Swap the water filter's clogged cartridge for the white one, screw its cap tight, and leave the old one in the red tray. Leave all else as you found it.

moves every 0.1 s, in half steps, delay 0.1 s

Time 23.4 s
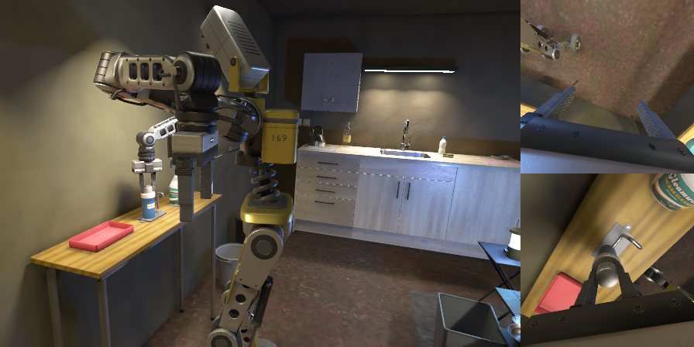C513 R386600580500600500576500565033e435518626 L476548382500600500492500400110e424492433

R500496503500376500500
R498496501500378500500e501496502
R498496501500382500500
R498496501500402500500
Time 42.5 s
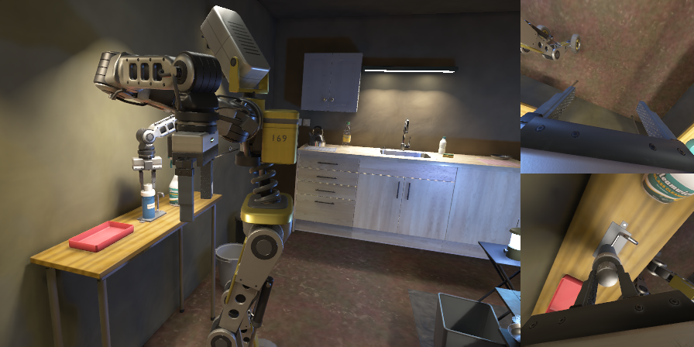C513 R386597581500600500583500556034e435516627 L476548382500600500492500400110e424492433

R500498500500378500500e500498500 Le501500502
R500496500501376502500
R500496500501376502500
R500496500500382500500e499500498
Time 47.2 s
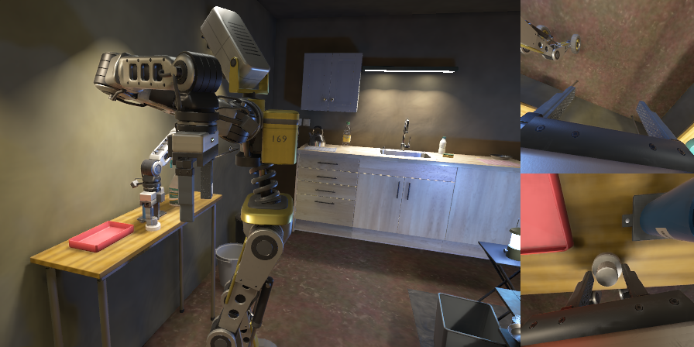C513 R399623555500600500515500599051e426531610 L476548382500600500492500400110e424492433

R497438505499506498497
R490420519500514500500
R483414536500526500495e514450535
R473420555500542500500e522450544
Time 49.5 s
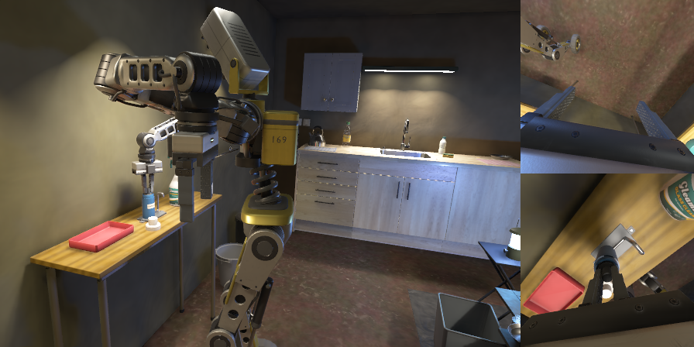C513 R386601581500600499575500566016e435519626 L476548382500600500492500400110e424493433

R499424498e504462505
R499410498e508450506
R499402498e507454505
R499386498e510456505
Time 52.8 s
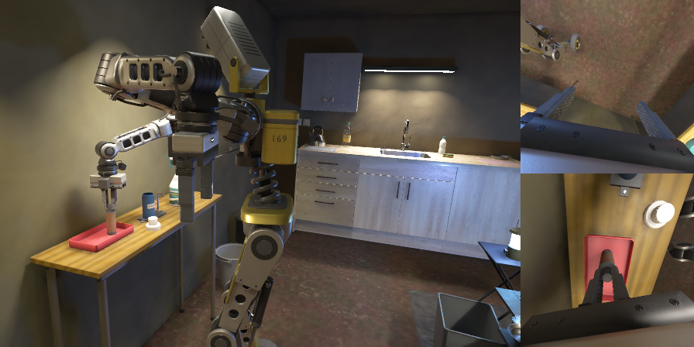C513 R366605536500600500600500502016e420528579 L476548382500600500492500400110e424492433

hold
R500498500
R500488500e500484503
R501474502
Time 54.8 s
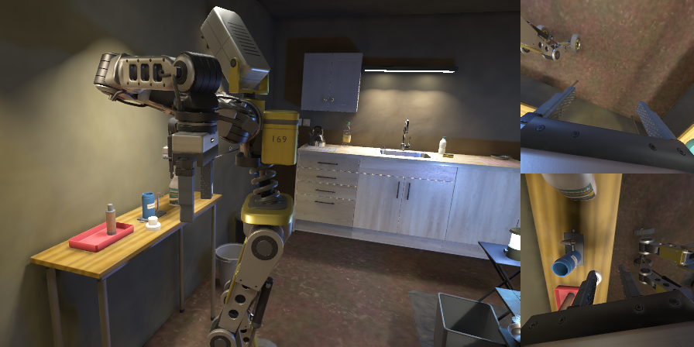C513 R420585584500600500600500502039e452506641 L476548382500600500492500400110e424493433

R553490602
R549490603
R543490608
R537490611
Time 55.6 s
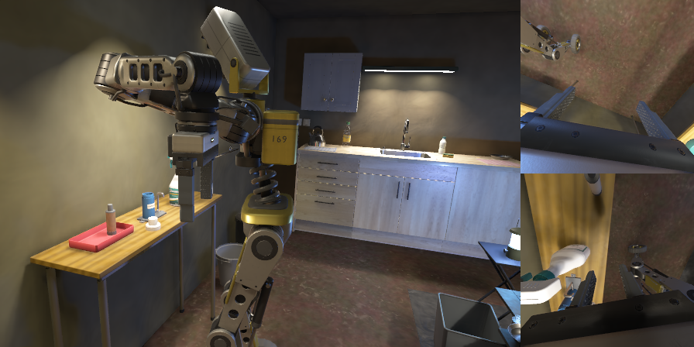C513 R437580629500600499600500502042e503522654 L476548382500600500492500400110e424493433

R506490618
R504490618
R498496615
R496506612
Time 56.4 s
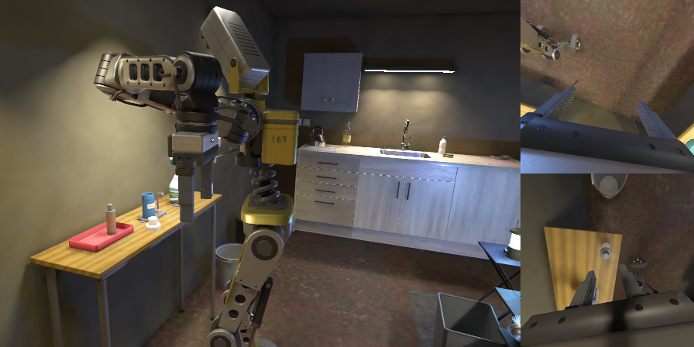C513 R438587672500600499600500502042e507522653 L476548382500600500492500400110e424493433

R496550511
R498532504
R500514500
R500504500
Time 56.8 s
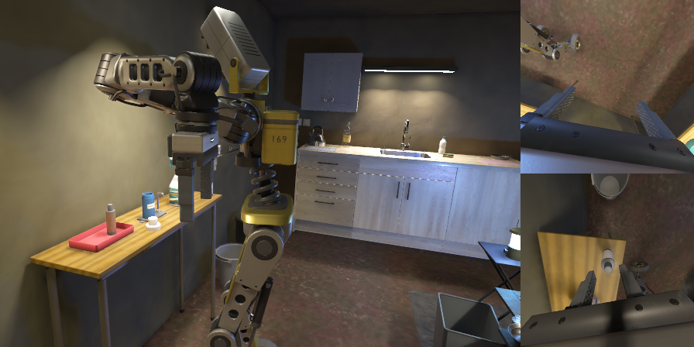C513 R437596674500600500600500502042e503521654 L476548382500600500492500400110e424493433

hold
hold
R500510500
R500522500500500500494
R500538500
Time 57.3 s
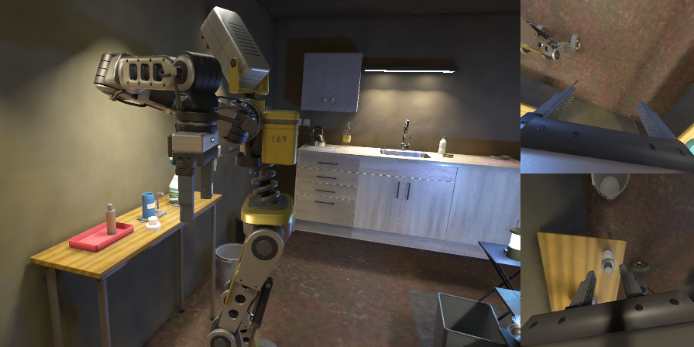C513 R437597674500600500600500502042e503521654 L476548382500600500492500400110e424493433

R500546500500500500497
R502540499
R502526499
hold
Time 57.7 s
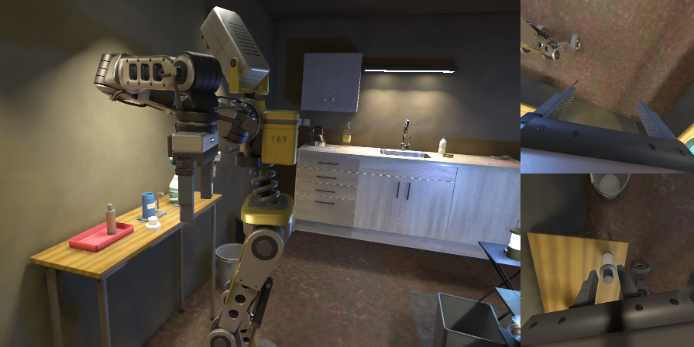C513 R437605674500600500600500502035e500520654 L476548382500600500492500400110e424493433

hold
R500500500
R500500500500500500465
hold
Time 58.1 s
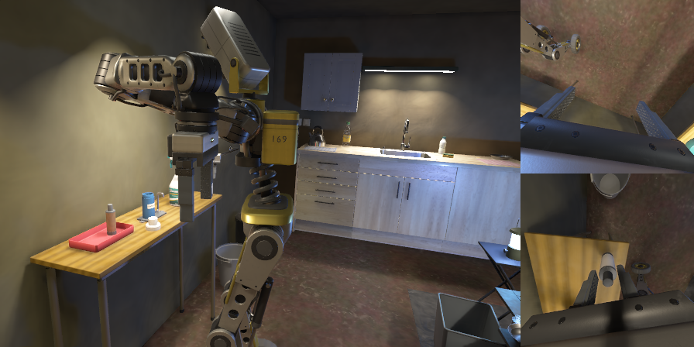C513 R437607674500600500600500502035e499520654 L476548382500600500492500400110e424493433

hold
hold
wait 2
R500490500
R499474498
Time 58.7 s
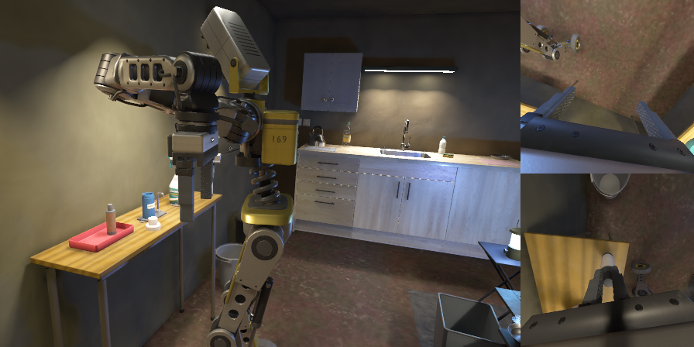C513 R437607674500600500600500502016e499520654 L476548382500600500492500400110e424493433

R499450496
R501430489
R502416469500496500500
R504416449500492500500
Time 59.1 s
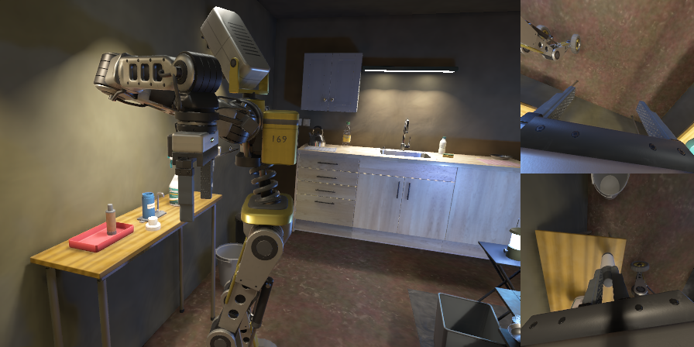C513 R437595672500600500600500503016e503521654 L476548382500600500492500400110e424493433

R506434424500488500500
R507458404500484500500
R505476395499482498500
R500486392497482500500
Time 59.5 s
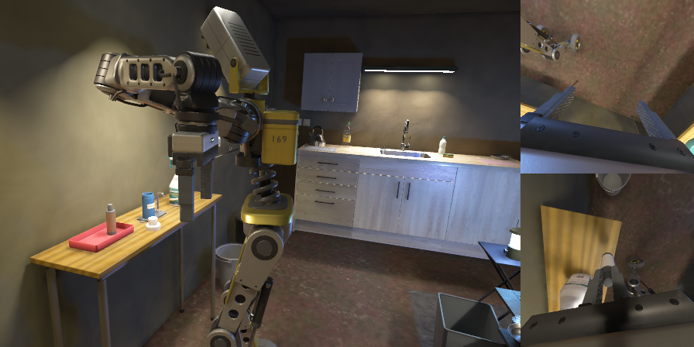C513 R439582655500600501599500513016e510522652 L476548382500600500492500400110e424493433

R493490390497482500500
R484490390499480498500
R474490393499480498500
R464490397498480501500
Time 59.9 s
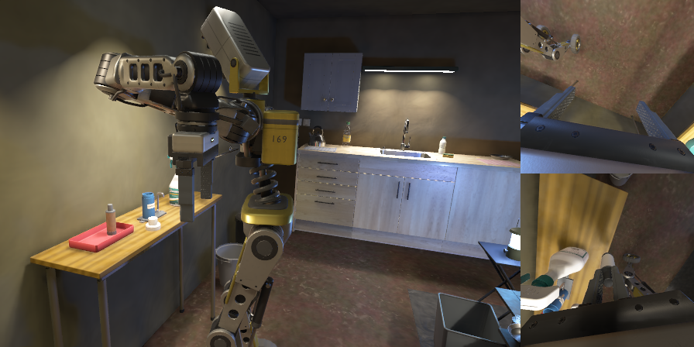C513 R437580632501600500596499526016e507520653 L476548382500600500492500400110e424493433

R457488400498480501500
R449488404500480500500e394474499 Le500498500
R439488410500480500500e382470488
R430486418500480500500e384464478
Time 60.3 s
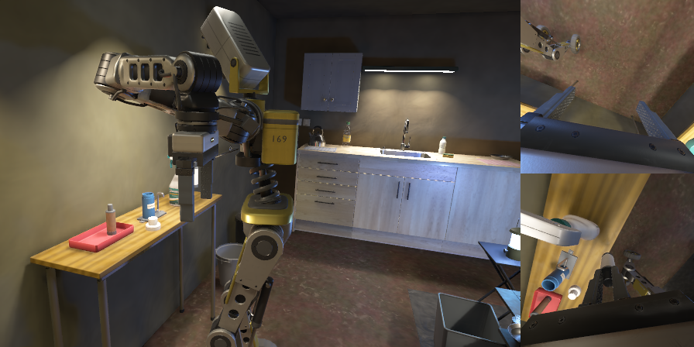C513 R427578611500600501592499540016e487516654 L476548382500600500492500400110e424492433

R425488422497480500500e384474465
R418488428498480501500e393474458
R415490431498480501500e396482449
R411488436500482500500e405486444
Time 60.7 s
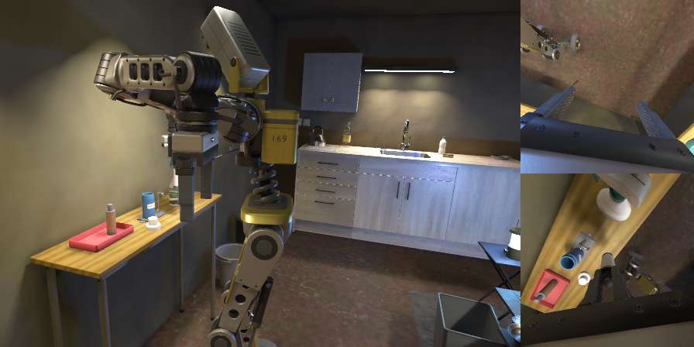C513 R410576595501600500585499553016e463510647 L476548382500600500492500400110e424492433

R412488444498484501500e415490441
R414492452500484503500e431492444
R429498463500486503500
R447506472500490500500
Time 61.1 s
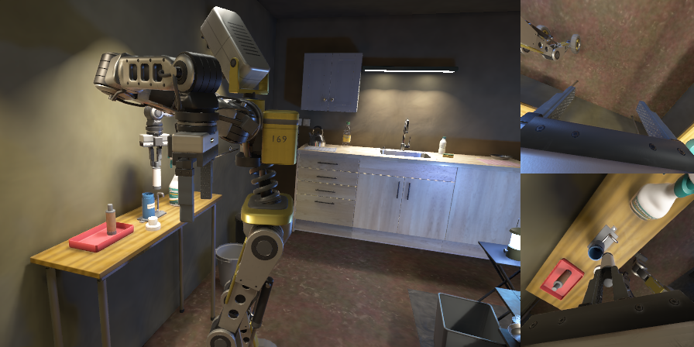C513 R392574584500600500577500563016e444508635 L476548382500600500492500400110e424493433

R471512485
R488516495500498500500
R497512500
R500504500
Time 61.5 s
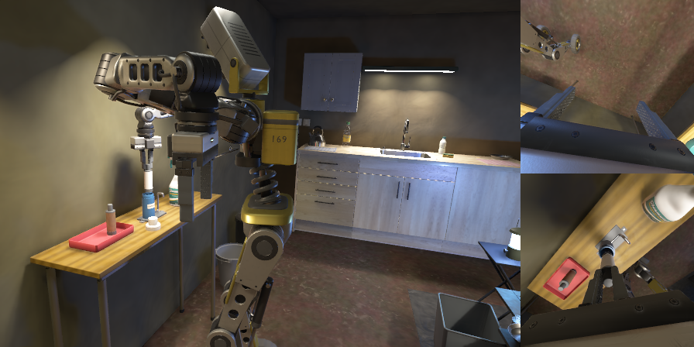C513 R386576581501600500575500566016e438509629 L476548382500600500492500400110e424493433

hold
hold
R497502505
R492506509
R492514509
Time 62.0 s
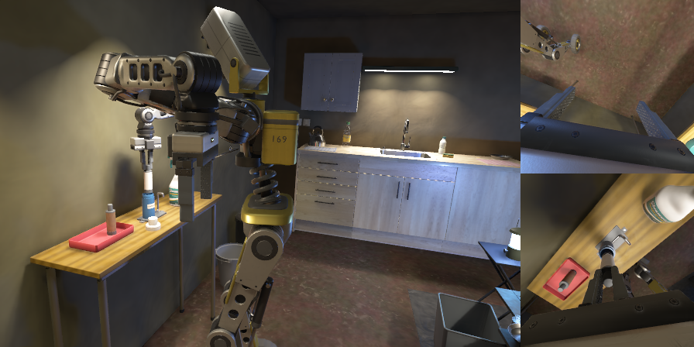C513 R386577581500600500575500566016e438509629 L476548382500600500492500400110e424493433

R497520505
R498524501
R500526500
R500532500
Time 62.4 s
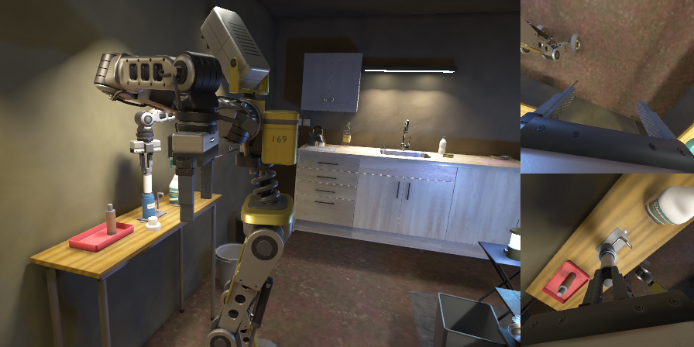C513 R385581582500600500575500566016e438511629 L476548382500600500492500400110e424493433

R501538502
R501550502
R501562502
R501568502e492526494
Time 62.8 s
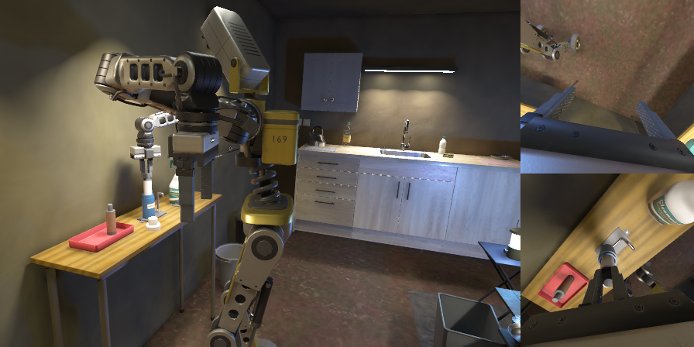C513 R385587582500600500575500566016e437514629 L476548382500600500492500400110e424493433

R501570502e492522491
R501562502
R501554502
R501542502
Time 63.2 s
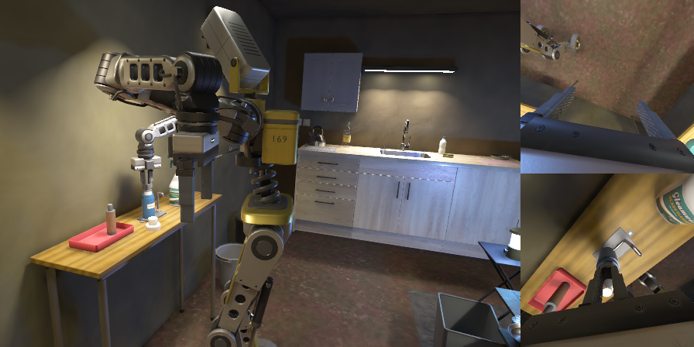C513 R385599582500600500575500566016e436518627 L476548382500600500492500400110e424492433

R501532502
R500522500
hold
hold
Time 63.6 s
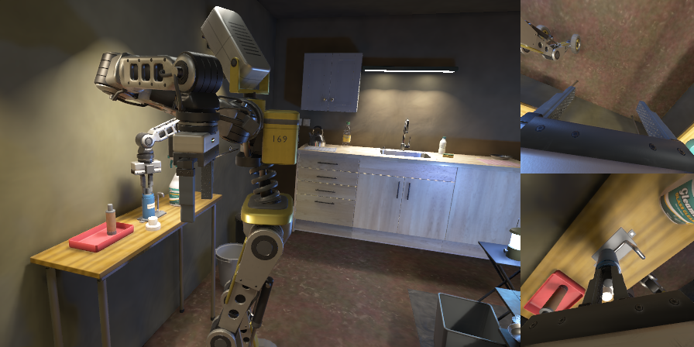C513 R385602582500600500575500566016e435521626 L476548382500600500492500400110e424492433

R501508502
R501502502500500500513
R501500502
hold
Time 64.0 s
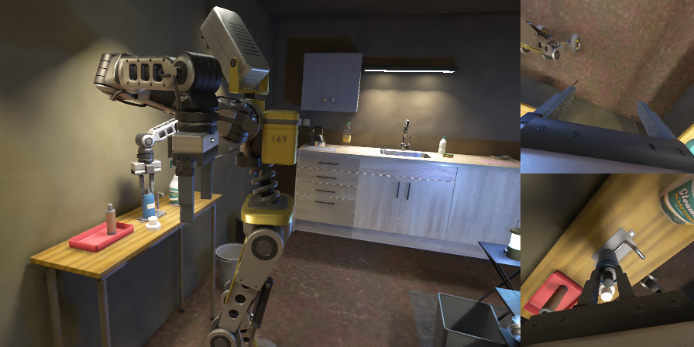C513 R385602582501600500575499566029e435521626 L476548382500600500492500400110e424493433

hold
R500498500498500501504
R500492500
R500480500500500500500
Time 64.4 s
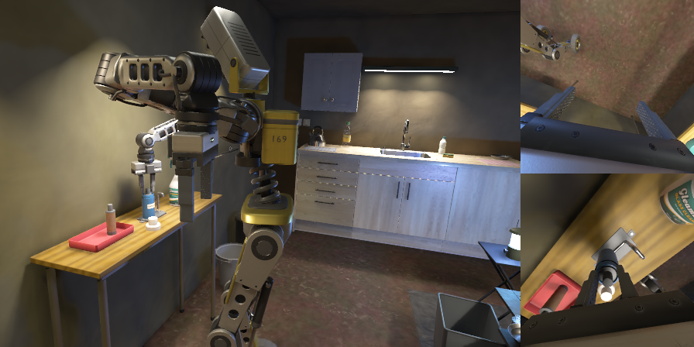C513 R385602583500600500575500566033e436521627 L476548382500600500492500400110e424492433

R500462497
R502450493500496500505
R510456481500486500500
R518476466500474500507
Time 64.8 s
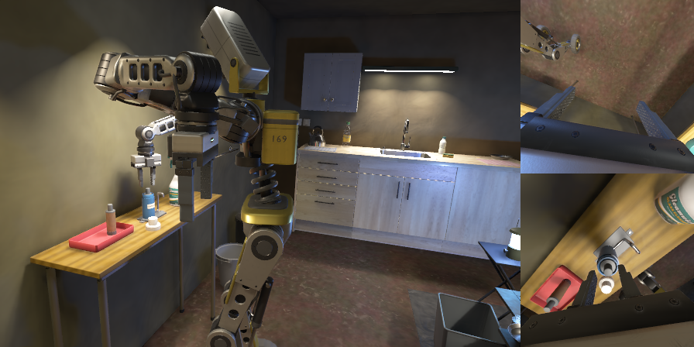C513 R385593582500600500574500567038e436518628 L476548382500600500492500400110e424492433

R527502445500460500500
R535524430500450500508e478504471
R540536421500444500500
R540542421500444500505
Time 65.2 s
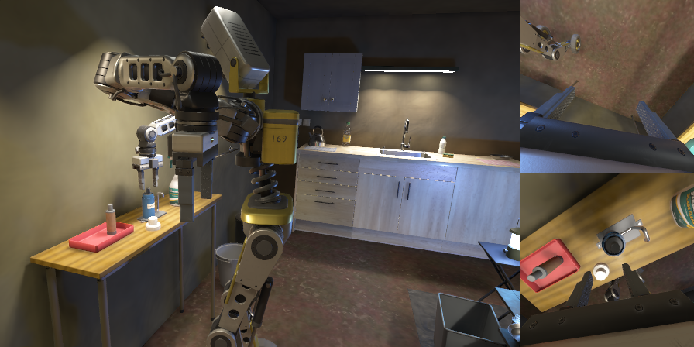C513 R392595569500600500550500587053e434517625 L476548382500600500492500400110e424492433

R535552433500452500500
R527562448500462500500
R515560469500476500500
R508552482500488500500
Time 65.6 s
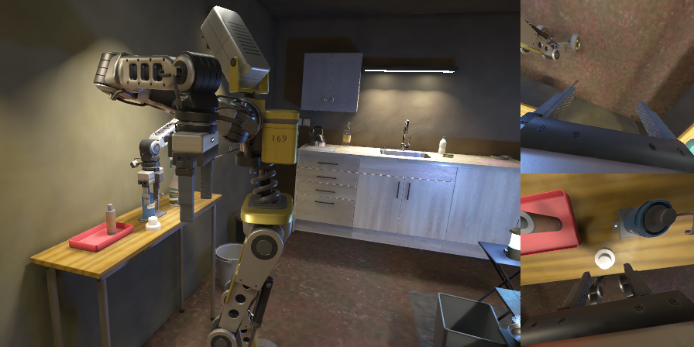C513 R398606556500600500519500598058e429523616 L476548382500600500492500400110e424492433

R505538493500494500500
R502526499e498506494
hold
hold
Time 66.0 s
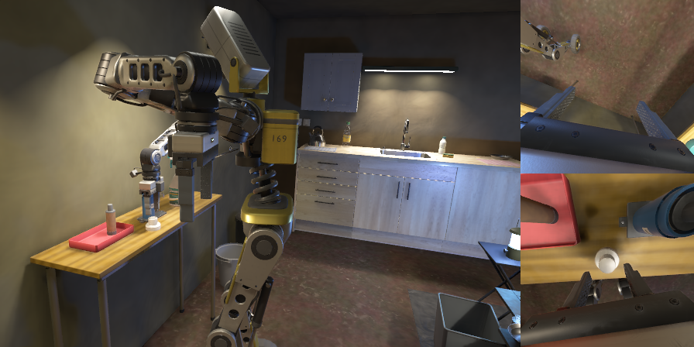C513 R399614555500600500515500599058e427527613 L476548382500600500492500400110e424492433

R500500500
hold
R500502500
R500510500
R500522500500500500495
R500538500
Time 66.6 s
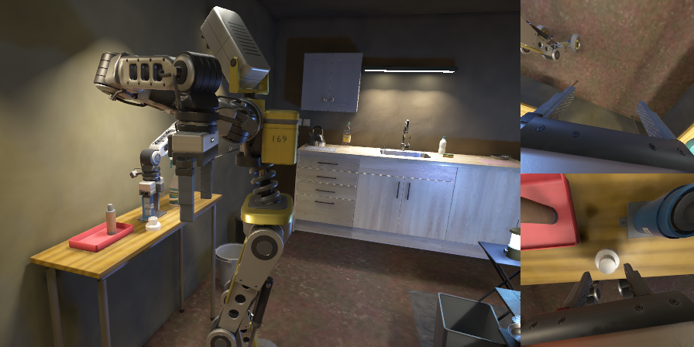C513 R399614555500600500515500599058e427527613 L476548382500600500492500400110e424492433

R500546500
R500540500
R501526502
R500512500
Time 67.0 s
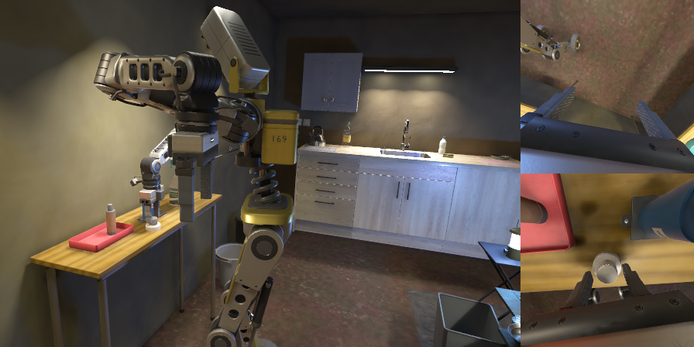C513 R399623555500600500515500599053e427532611 L476548382500600500492500400110e424492433

hold
hold
R500500500500500500460
R500500500500500500460
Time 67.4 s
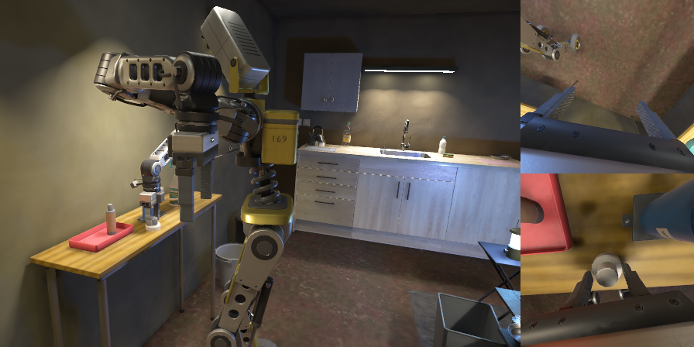C513 R399624555500600500515500599053e427533610 L476548382500600500492500400110e424492433

R500500500500500500460
hold
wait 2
R500490500
R500476500
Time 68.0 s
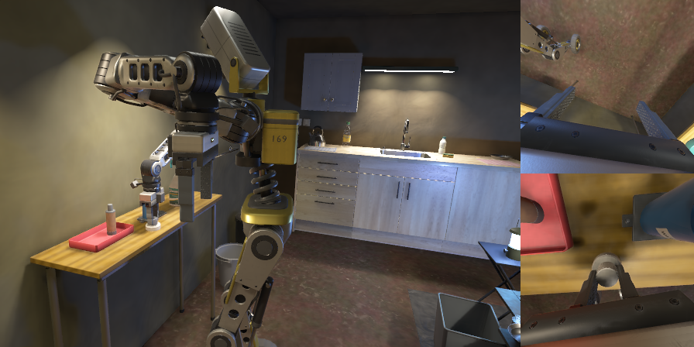C513 R399624555500600500515500599034e427533610 L476548382500600500492500400110e424492433

R500456500
R498438501
R497418505500498500500e504450523
R495408512500492500500e506440526
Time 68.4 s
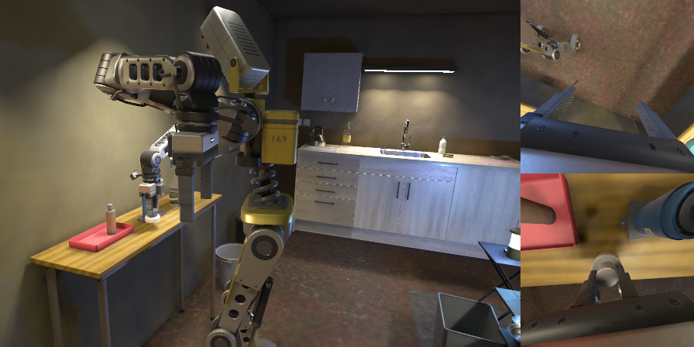C513 R399614555500600500515500599034e428529613 L476548382500600500492500400110e424492433

R487406527500480500500
R480412541500470497500
R473424557500458497500
R466436568500450500500
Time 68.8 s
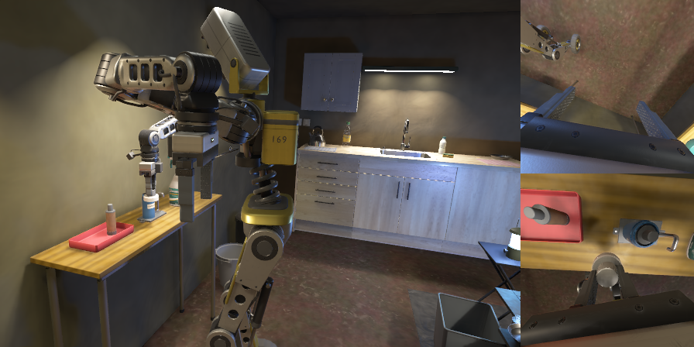C513 R396594562500600500498500600034e430517619 L476548382500600500492500400110e424493433

R465452570500448500500
R466468568500450500500
R472492556500458500500
R478512542501466502500e510500512
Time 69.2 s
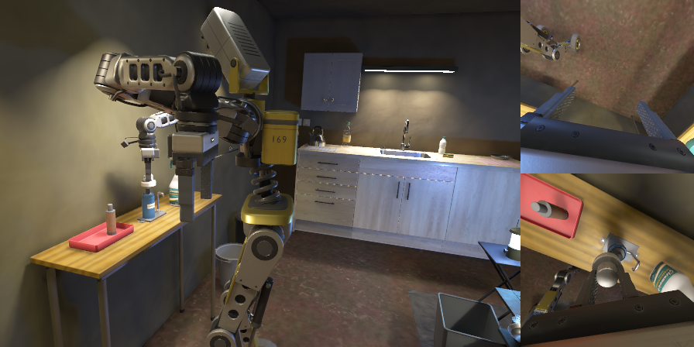C513 R389585576500600500462501593034e436513627 L476548382500600500492500400110e424493433

R487534525501480502500
R493544511500492500500
R500542503500498500500
R500526500
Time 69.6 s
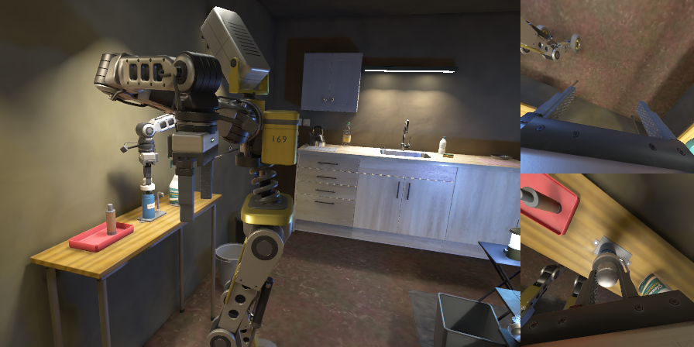C513 R386592581501600500451500587034e437515628 L476548382500600500492500400110e424493433

hold
R500504500
hold
R500500500
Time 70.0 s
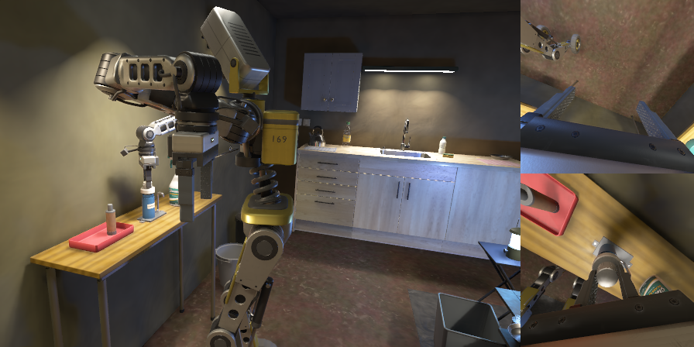C513 R386595581500600500451500587034e436517628 L476548382500600500492500400110e424493433

hold
R500504500
R500510500
R500514500
R500514500
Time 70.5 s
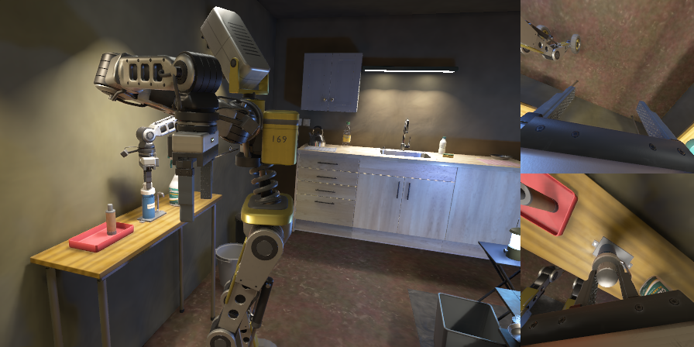C513 R386596581500600500451500587034e436518628 L476548382500600500492500400110e424493433

R500514500
R500512500
R501508502
hold
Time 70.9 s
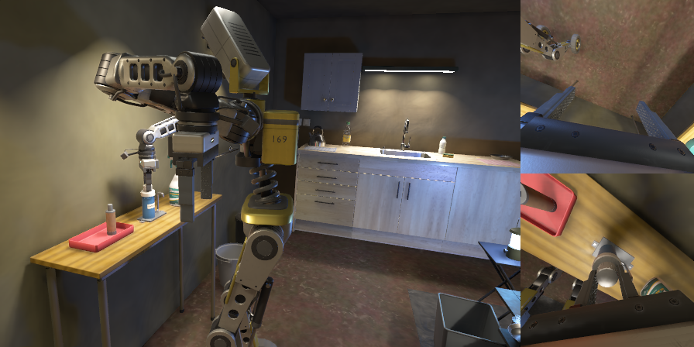C513 R386598581500600500451500587034e436519627 L476548382500600500492500400110e424493433

hold
R501508502500524500500
R501508502500554500500
R501508502500586500500e500498500
R501508502500608500500e499496498
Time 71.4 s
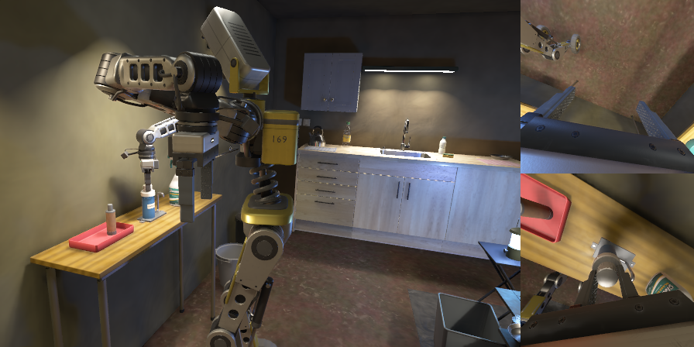C513 R386598581500600500467500595034e436519627 L476548382500600500492500400110e424493433

R501508502500620500500e499500498
R501508502500622500500e500504500
R501508502500622500500e500504500
R501508502500624500500e500504500
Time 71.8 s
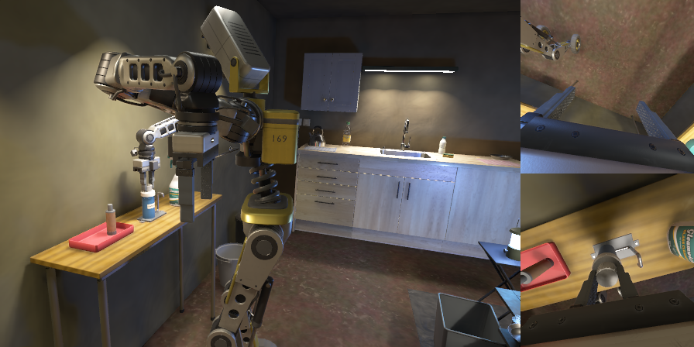C513 R386598581500600500547500588034e436519627 L476548382500600500492500400110e424492433

R501508502500624500500e500502500
R501508502500624500500e500502500
R501508502500622500500e500500500
R501508502500622500500
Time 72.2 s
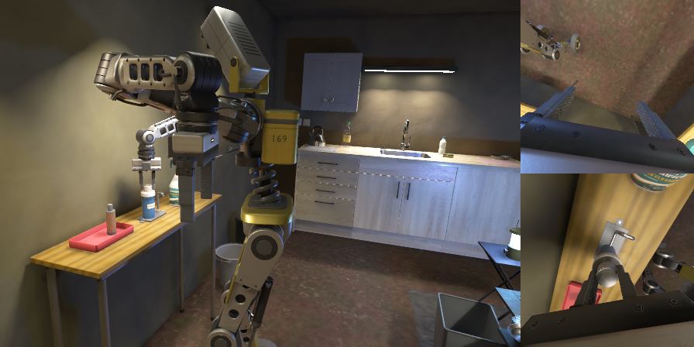C513 R386598581500600500598500519034e436519627 L476548382500600500492500400110e424492433

R501508502500624500500
R501508502500624500500e501504502
R501508502500624500500e500498500
R501508502500622500500
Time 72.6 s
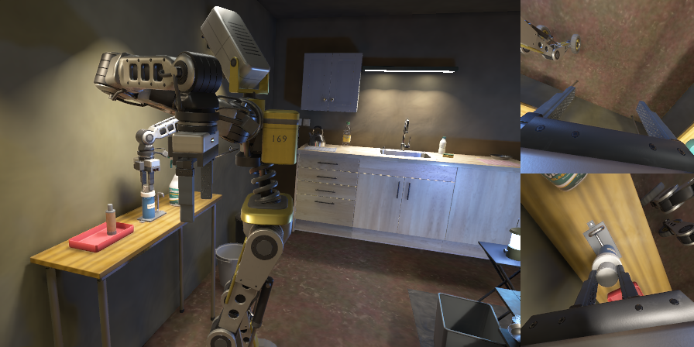C513 R386598581500600500577500436034e436519627 L476548382500600500492500400110e424492433

R501508502500622500500
R501508502500624500500
R501508502500624500500e501500502
R501508502500624500500e500498500
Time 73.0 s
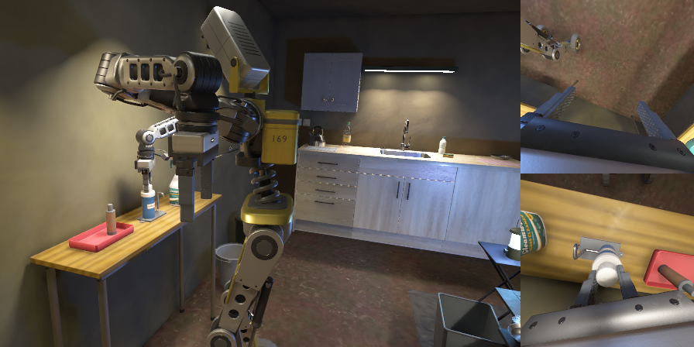C513 R386598581500600500499500400034e436519627 L476548382500600500492500400110e424492433

R503508500500622500500
R503508500500622500500
R503508500500624500500e501500502
R503508500500624500500e500496500
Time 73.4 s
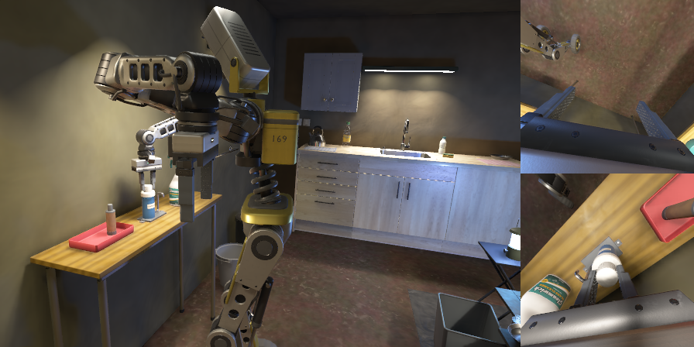C513 R386598581500600500422500437034e436519627 L476548382500600500492500400110e424492433

R501508502500622500500
R501508502500618500500
R501508502500600500500
R501508502500572500513e500502500
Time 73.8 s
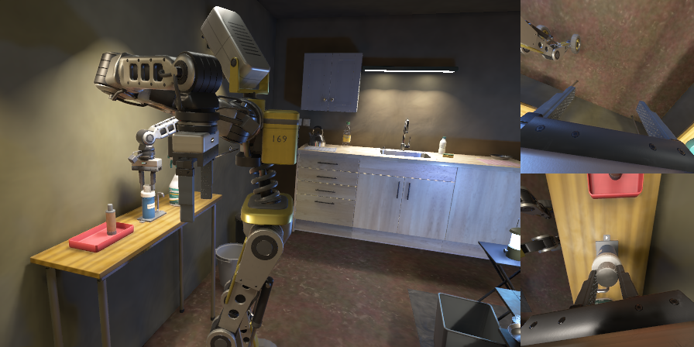C513 R386599581500600500402500520034e436519627 L476548382500600500492500400110e424492433

R501508502500538500500e500498500
R500508500500510500500e499498498
R500500500500478500500
R502498499500448500500
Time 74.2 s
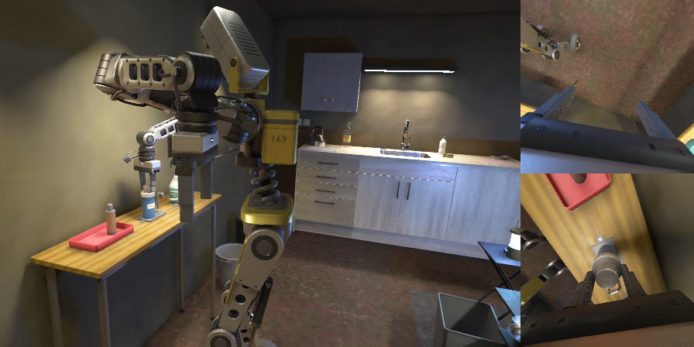C513 R386600581500600500414500550047e436519627 L476548382500600500492500400110e424492433

R502498499500416500500
R500500500500392500500e500498500
R498500501500380500500
R500498500500378500500
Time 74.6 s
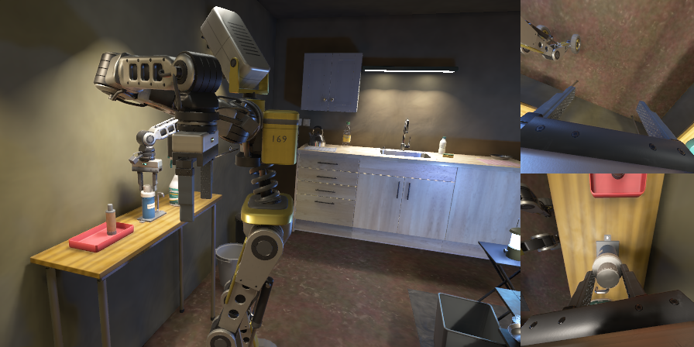C513 R387600581500600500400500497047e436520627 L476548382500600500492500400110e424492433

R500500500500376500500e500498500
R500500500500376500500
R500498500500378500500
R500500500500378500500e501496502
